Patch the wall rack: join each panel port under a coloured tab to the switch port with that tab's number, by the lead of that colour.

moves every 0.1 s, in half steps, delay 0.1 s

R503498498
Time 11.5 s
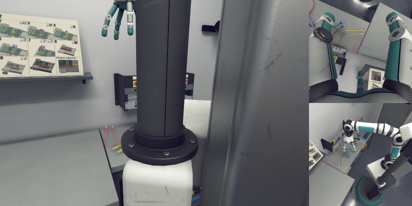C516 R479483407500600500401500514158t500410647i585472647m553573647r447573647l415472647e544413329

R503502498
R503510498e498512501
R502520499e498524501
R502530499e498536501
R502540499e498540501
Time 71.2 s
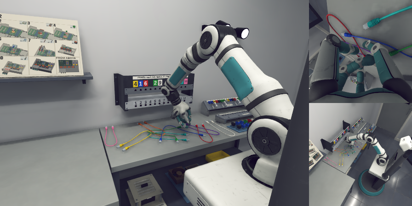C516 R555599478554584501497500600022t500481632i518494651m511516633r489515633l521506610e557488401

Ri482506490l500500493
Ri483506488l500500494
Ri484505488l500500494
Ri489504489l499500494
Ri492503491l499500494
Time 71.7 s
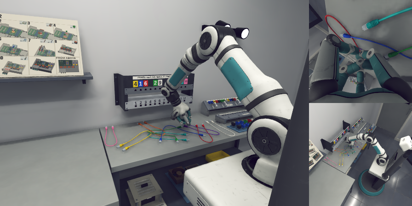C516 R555600478553584502497500600022t500481632i494502637m511516633r489515633l521507601e557488401

Ri495502492l499500494
Ri495502493
Ri496502493
Ri496502493
Ri497502493
Ri497502493
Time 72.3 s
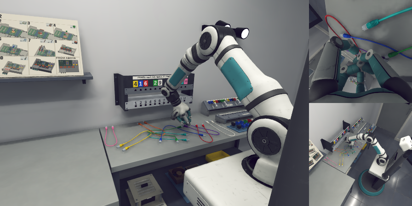C516 R555600478553585502497500600023t500481632i485504624m511516633r488516633l520507593e557488401

Ri497502493
Ri497501492
Ri497501492l500499501
R501500497499500503500i496501491
R490508490500500514500i496501491
R479514480500502529500i496501490
R475514474499502534500i496502490
R475516474499502534500i496502490
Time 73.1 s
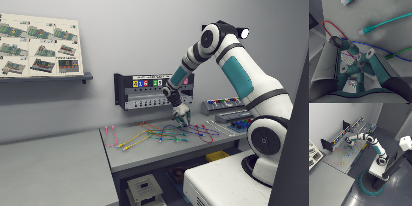C516 R553601477547588501497500600022t500481632i485505617m511516633r488516633l520507591e558486399

R477520477499502534500
R481522479500502532500
R491524487500502522500
R500524493
R505522497499500503500
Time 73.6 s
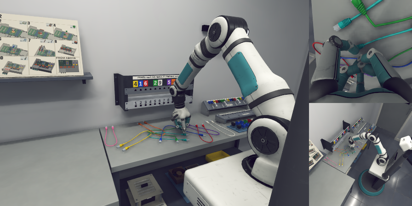C516 R546607471520598500499500600022t500481632i486505614m511516633r488516633l521507589e563482396

R503518498
R503514498
R503510498
R503508501
R503508501
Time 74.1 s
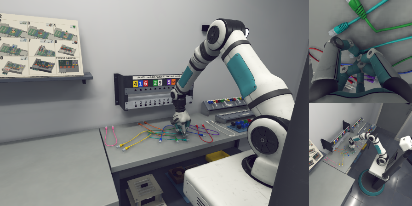C516 R546613470518598500499500600022t500481632i486505614m511516633r488516633l521507589e562484398

hold
hold
hold
Rt500512506m495493501r505493501
Rt500517499
Rt500522490m495493501r505493501
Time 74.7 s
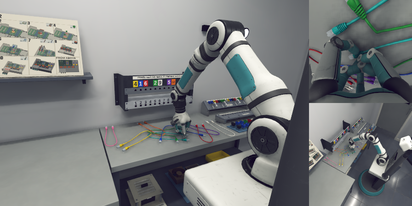C516 R547614471518598500499500600019t500483634i486505614m510514633r489515633l521507589e562484399

R502502499t500513499m495493500r505492500
Rt500520491m494492498r503491499
Rt500524481m494491497r502488498
Rt500525480m494489494r502486495
Rt500525480
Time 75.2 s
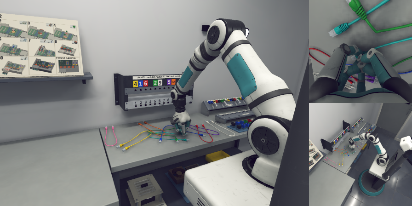C516 R546613470518598500499500600008t500495639i486505614m507511638r492517640l521507589e562484399

Rt500525479
Rt500525479
hold
Rt500525478
hold
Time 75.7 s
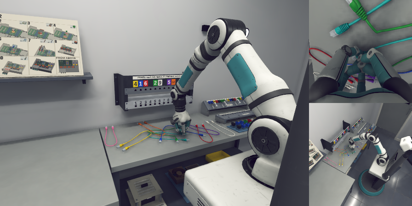C516 R546612470518598500499500600008t500497641i486505614m507512639r493518641l521507589e562484398

R502510503t500516487
R502508503
R502506503
R504502502m495489493
R504494502
